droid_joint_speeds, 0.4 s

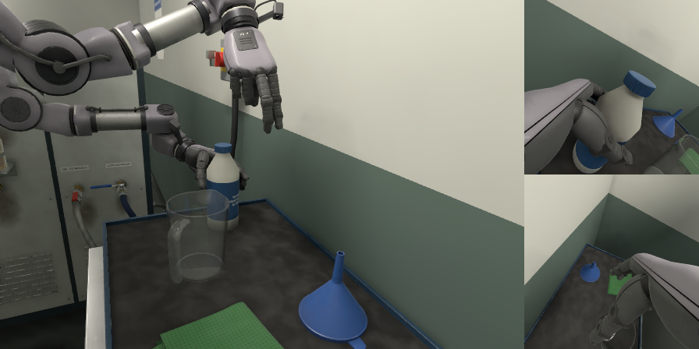R joints 50 -19 64 -43 -112 99, 629 -182 1284, 19 17 -97, -14 -97 -20, 96, tips 15 -12 123, 26 104 125, 5 106 126, -11 40 66, -27 38 59. L joints 24 -7 66 54 -50 2, 623 17 1080, 1 -88 -47, -100 -1 0, 95, tips 15 7 124, 26 -104 125, 5 -102 125, -16 -103 122, -39 -100 104. Torso joints 722. Camera 373 -718 1371, 41 85 -33, 91 -42 4

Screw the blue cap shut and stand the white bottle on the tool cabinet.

[0.00, 0.00, 0.00, 0.00, 0.00, 0.00, 0.00, 0.000, 0.000, 0.000, 0.000, 0.000, 0.000, 0.000, 0.000, 0.000, 0.000, 0.000, 0.000, 0.000, 0.000, 0.000, -0.01, 0.04, 0.05, 0.02, -0.04, 0.03, 0.00, 0.000, -0.001, 0.001, 0.000, 0.000, 0.000, 0.000, 0.000, 0.000, 0.001, 0.000, -0.002, 0.000, 0.000, 0.000, 0.000]
